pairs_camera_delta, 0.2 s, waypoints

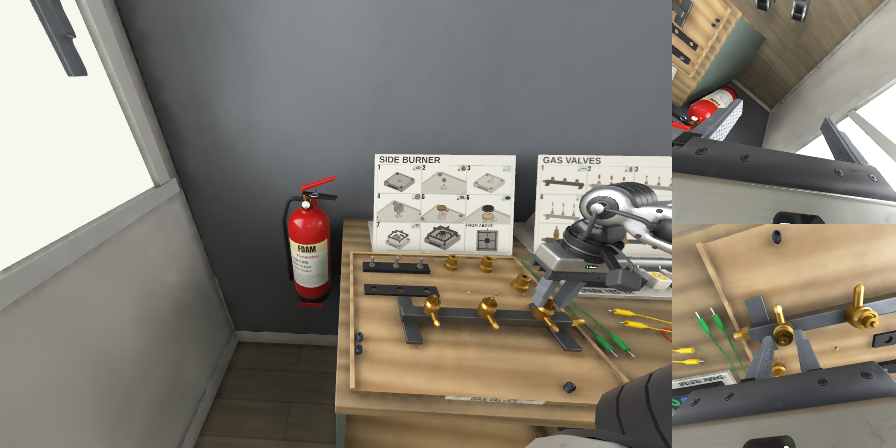R 417 148 463, 0 85 53, -100 -3 4, 30. L -287 -129 186, 0 85 52, -88 25 -41, 110. Base. Head -29 32. Camera 464, 0 -85 -52

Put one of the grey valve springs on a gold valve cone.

R: position x=+0 y=-3 z=-2 rotation rx=+0.0 ry=+0.0 rz=+0.1 | L: position x=+0 y=+0 z=+0 | base forward=+0 left=+0 turn_left=+0.0
